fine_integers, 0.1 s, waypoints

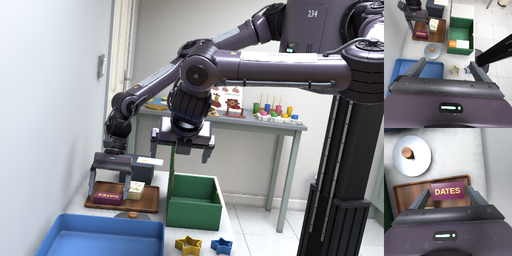R 597 -189 35, 15 40 -90, 93 -36 0, 94. L 492 102 258, -19 -64 -74, -96 29 -1, 110. Base. Camera 816 956 547, -37 -90 -23, -93 35 12
59703,-18862,3471,-23436,-16084,-5224,9368,49241,10214,25813,14888,-20038,5798,11000,0,0,0

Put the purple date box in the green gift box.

59789,-18675,2966,-23525,-16042,-5245,9368,49279,10231,25799,14890,-20042,5796,11000,-75,1,1
